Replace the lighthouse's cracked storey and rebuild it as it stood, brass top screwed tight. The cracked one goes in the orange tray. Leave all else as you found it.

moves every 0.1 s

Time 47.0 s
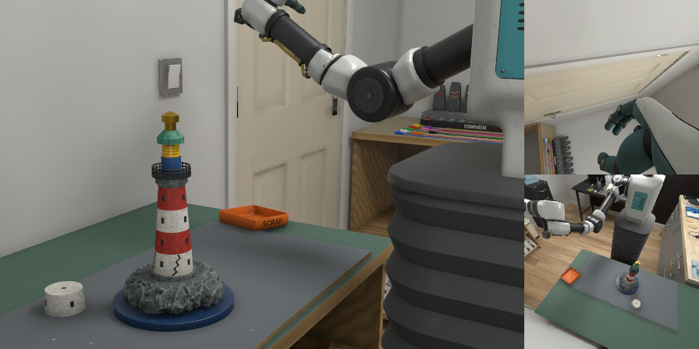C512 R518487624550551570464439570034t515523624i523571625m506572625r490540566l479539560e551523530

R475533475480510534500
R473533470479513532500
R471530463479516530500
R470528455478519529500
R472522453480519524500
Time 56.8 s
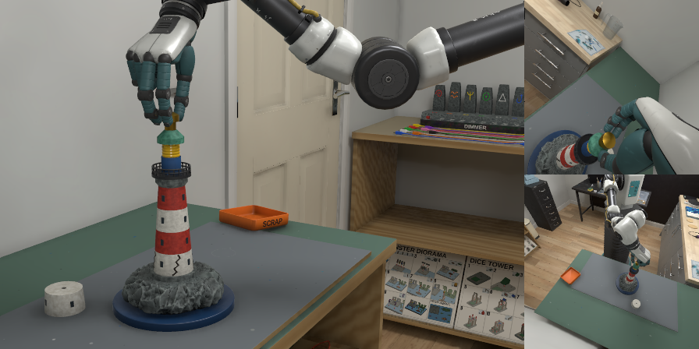C512 R469527478500600499454499411027t515525624i523567626m506567625r490543555l478542551e547515497

R502498498501551500500r500498504l501498502
R502498498501557500500l501498503
R502498497500559501500l500499502
R502498498500560501500m501501500r500500502l500500502
R502499499501561500500r500500502l500499505
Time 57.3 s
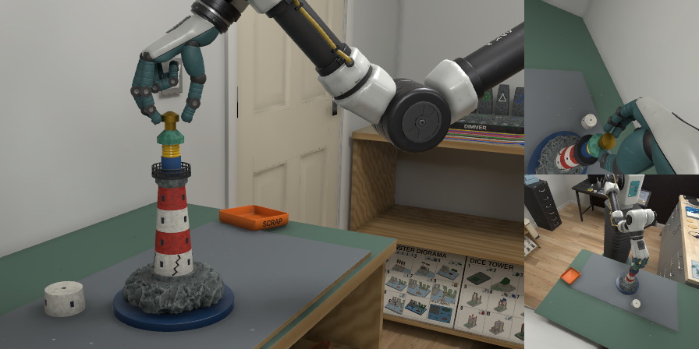C512 R469527477499600499400499490027t515525624i523568626m506567625r490541560l478540554e555528483

R501498499501562499500l501499504
R501498498501562499500r500500502l501499504
R501498498501559500500r500500502
R501498499502553500500r500500502
R501498499502547499500r500500502
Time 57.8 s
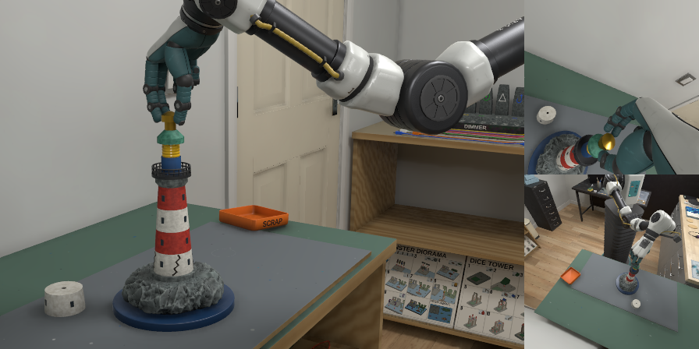C512 R469527477499600500444500583027t515525624i523568626m507568625r490541563l479539559e553517467

R502498499501539499500r500500502
R502497499500529500500i500500499r500500502
R502497500500521501500
R502498500500518500500r500499501
R502498499500517500500
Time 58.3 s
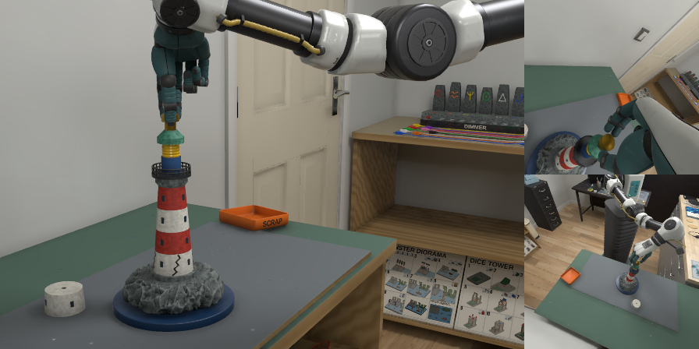C512 R469527477500600500492500600027t515525624i523567625m507568625r490541565l479539559e548499465

R502497499500516500500
R502498499500510500500
hold
hold
hold
hold
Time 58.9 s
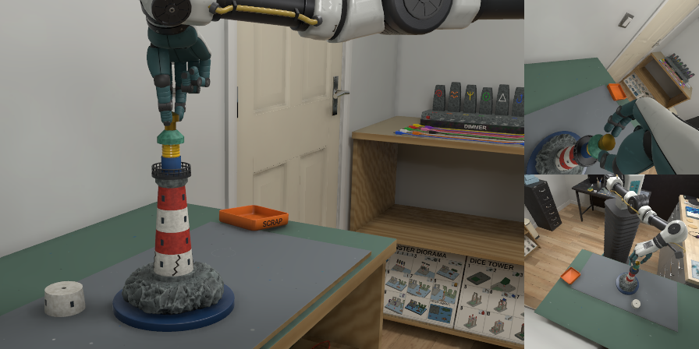C512 R468527477500600500507500600027t515525624i523568625m507568625r490540566l479539559e546487464

R503498500500499500500t500504500i500496500m500495500
R503498500500498501500
R503499500500496501500
R502499499500492500500t500498500i500496500m500495500
R502499499500485500500m500495500
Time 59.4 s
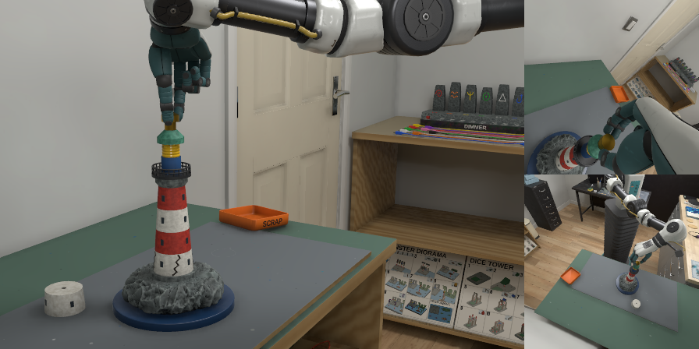C512 R469527477500600500501500600021t515527624i523564625m507563625r490540566l479539559e547495465

R502498500500478500500t500499500i500501500m499500500
R502499499500470500500t500509498i500498499m500497498r500500499
R502498498500463500500t501517496i499494498m499494497r500500497l500500498
R502499499500459500500t502522494i499490497m500491496l501500497
R502498500500452500500t501519494m500490496r500500497
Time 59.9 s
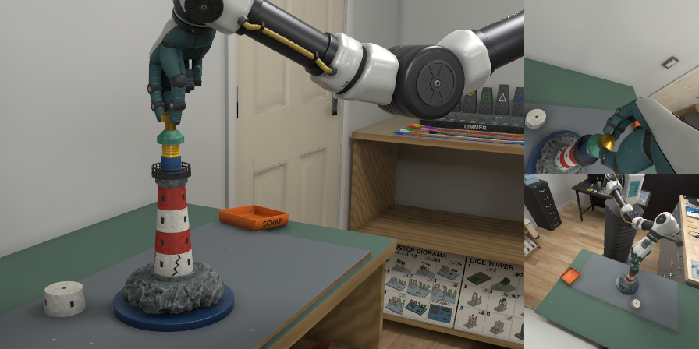C512 R469527477500600500447500585017t516530624i524563625m506561625r490540563l479539558e553516467

R502498500500445500500t501519494i498489497m500490496r500500497l501501497
R502498500500442500500
R502498500500441500500r500500497l500500498
R502499499500439500500r500501497l500500498
R502499499500439500500
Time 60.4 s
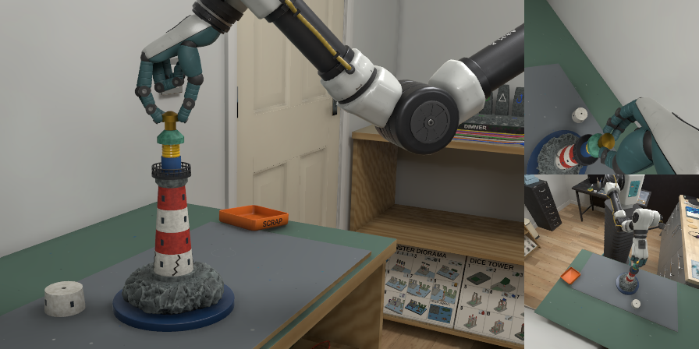C512 R469527477500600500400500497017t516530624i523563625m506561625r490540559l479539554e555527481

R502499499500439500500
R502499499500439499500t500518494r500501498l500501498
R502499499499443499500
R503499500499449499500
R503498500499455499500r499501499l500501499
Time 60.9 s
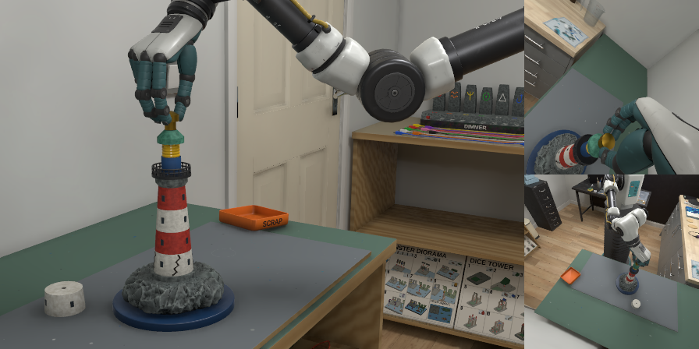C512 R468527477499600500451500413017t516530624i523563625m506561625r490541557l478540552e548516496

R503498500499465499500
R503499500500476499500
R503499500500481499500
R503498500500482499500
R503499500500484500500
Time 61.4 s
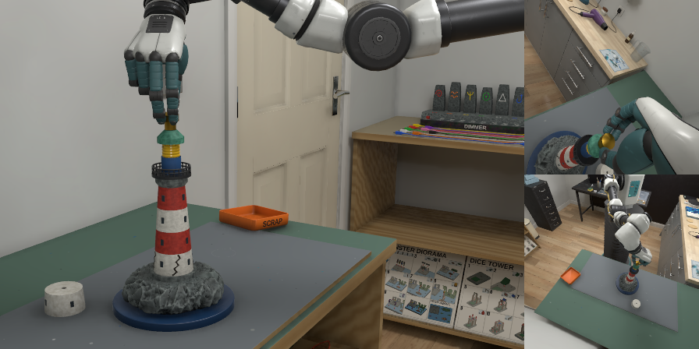C512 R468527477500600499496499400017t515530624i523563625m506561625r490542556l478541551e542497494

R503499500501490500500
hold
hold
hold
R503499500500508500500t500512497i499493498m500493498r500501500
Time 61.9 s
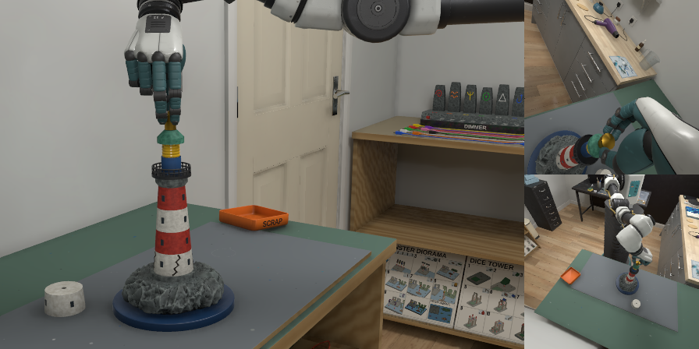C512 R468527477500600500505500400017t515530624i523563625m506561625r490542556l478541551e541490493

R503499500500515500500t500503499i500498499m500498499r500501500
R503499500500518500500t500498500i500502500m500501500r500499500
R503499500500522500500t501496500i500504500m500503500r500499500
R503499500500530500500m500503500
R502498500500536500500
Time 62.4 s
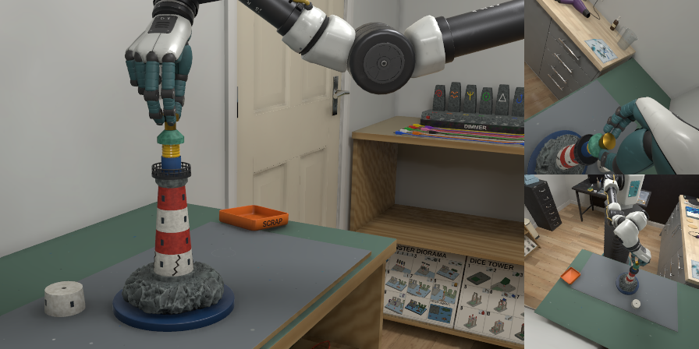C512 R469527478500600500470500405024t515526624i524566625m506565626r490542556l478541551e545510496

R502498499500541500500t501500500
R502498498500549500500t500501500
R502498498500557500500
R502498498500560500500
R501498498501559500500
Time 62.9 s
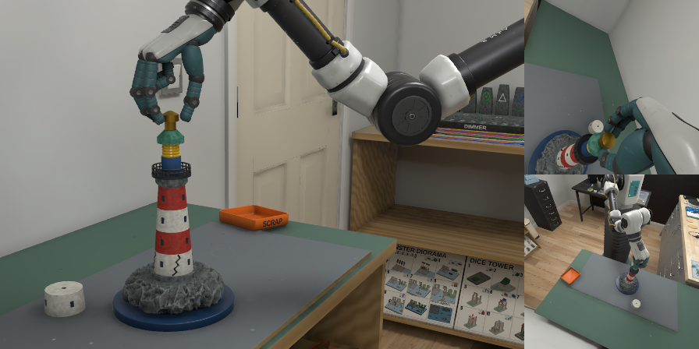C512 R469527478500600499406500466025t515527624i524567625m506566625r490542556l478541551e554527489

R501498499501560500500m500501500r500500501l500500501
R501498499501561500500i500501500r500499502
R502498499501561500500t500499500m500502500r500499504l500499503
R502498498501561499500l501497504
R501497498502555499500r500499506l501498505
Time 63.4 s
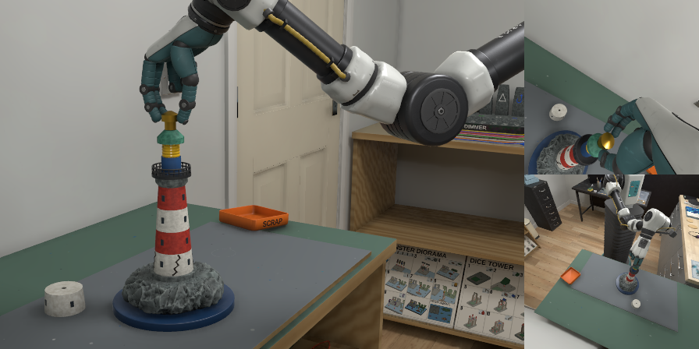C512 R469527478500600498427501568026t515526624i524568625m506568625r490541560l478540554e555521469

R501497498502548500500l501500503
R501498499501542500500r500500504l500500503
R502498499500532500500r500500502
R502497500500524500500r500500502l500500502
R502498500500519500500
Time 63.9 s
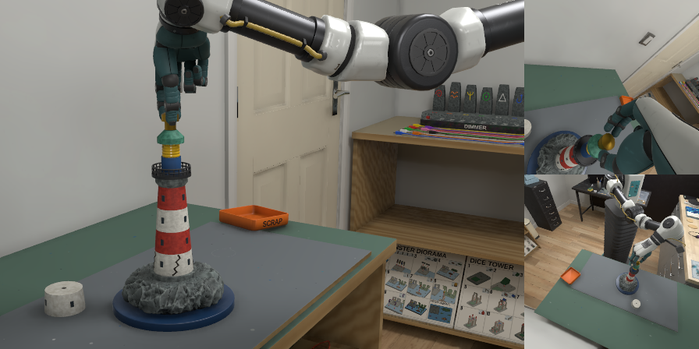C512 R469527477500600500486500599027t515526624i524568625m506568625r490540565l478539558e548503465

R501498499500519500500l501500501
R502498499500515500500
R503497500500508500500
hold
hold
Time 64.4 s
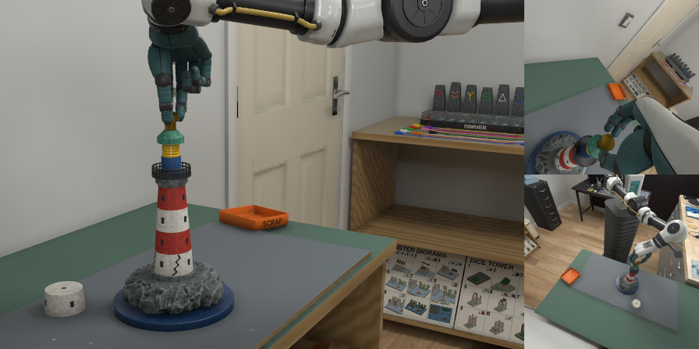C512 R469527477500600500507500600027t515526624i524568625m506568625r490540566l479539559e546489465

R502498499
hold
hold
R502498499500499501500t500503501i500495500m500495500
R502498499500498501500
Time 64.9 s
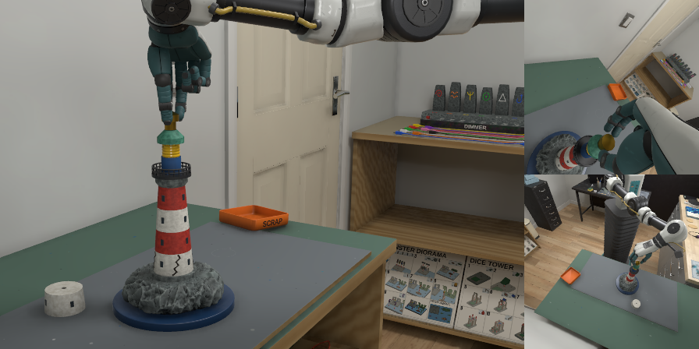C512 R469527477500600500507500600026t515526624i524567625m506567625r490540566l479539559e546490465

R502498499500495500500t500504500i500495500m500495500
R502498499500492500500t500501500i500495500m500494500
R502499499500486500500i500494500m500499500
R502499499501479500500t500505499i500498499m500497499
R502499499501472500500t500514496i499495498m500495497r500501498l500501498
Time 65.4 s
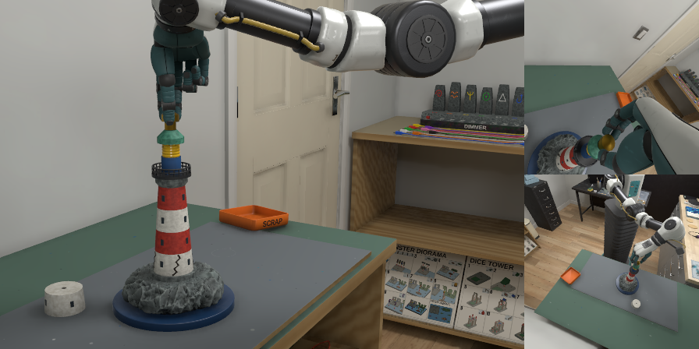C512 R468527477499600500486500599020t516527625i524562626m506563626r490540566l479539559e548502465

R502499499500465500500t501522493i498492497m500491496r500500497l500500497
R502498499500459500500t501523492i498490496m499490495l501500497
R502498500500453500500t501522493i498489496m499489495r500500497l501500498
R502498500500446500500t501521493r500500497l501501498
R502498500500442500500l500500498
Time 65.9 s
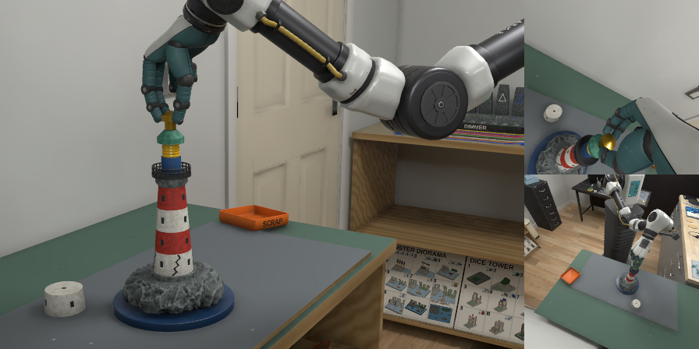C512 R468527477500600499420500560017t516530624i524562625m506562625r490540562l479540556e555522470

R502498500500440500500m500490496r500500497l500500498
R502498500500439500500
R502498500500439500500t500521493r500501497l500501498
R501498500500439500500
R501498500499439499500
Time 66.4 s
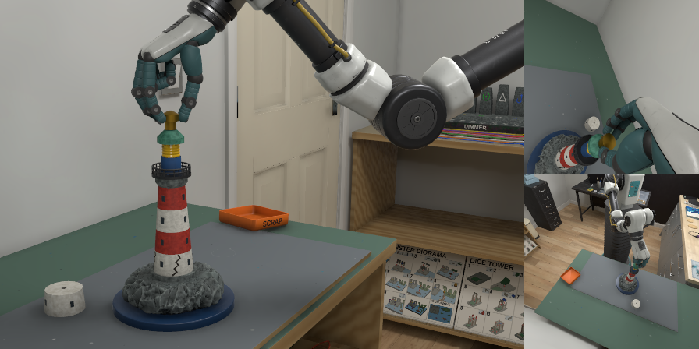C512 R469527477500600501410500457017t516530624i524562625m506562625r490541558l479540553e553526489

R501498500499442499500r500501498l500501499
R501498500499448499500
R502498500499455500500
R502498500499466500500r499501499l500501499
R501498500499475499500
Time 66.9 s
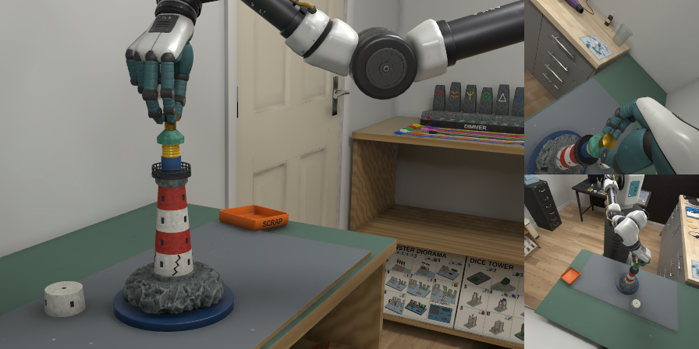C512 R469527477500600500475500403017t516530624i524562625m506562625r490542556l478542551e545508496

R501498500500481499500
R501498500500483500500
R502498500500484500500
R502498499500489500500
R502498499500495500500
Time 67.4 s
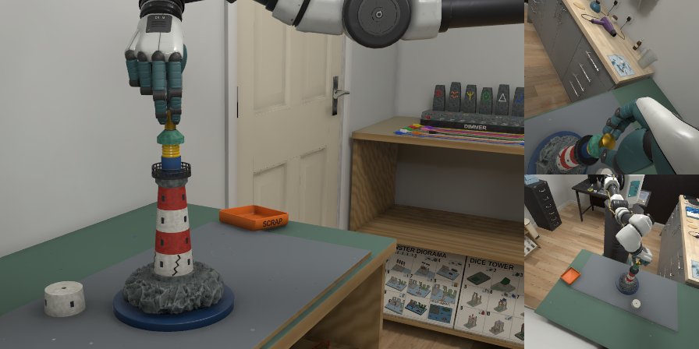C512 R469527477501600499504499400017t516530624i524562625m506562625r490542556l478542551e541490493

hold
hold
R502498499501507500500t499518494i498491497m500491496r500501500
R502498499501514500500t499508498i499496499m500496499
R502498500500517500500t500499500i500501500m500501500r500499500
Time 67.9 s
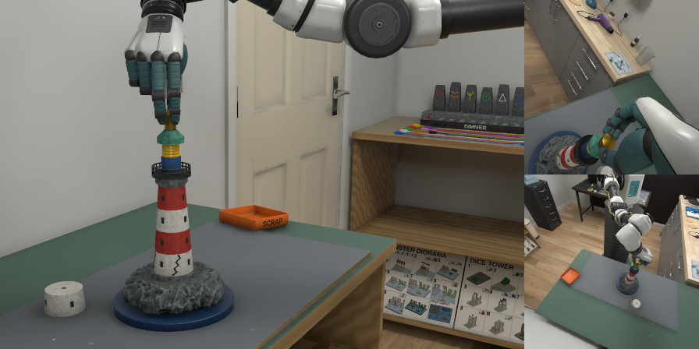C512 R469526477500600500496500400017t516530624i524562625m506562625r490543556l478542551e542497494

R502498500500519500500t501497500i500503500m500503500r500499500
R502498500500526500500t501496500i500504500m500504500
R502499499500533500500
R502499499500537500500t500499500
R502498498500544500500i500501500m500501500
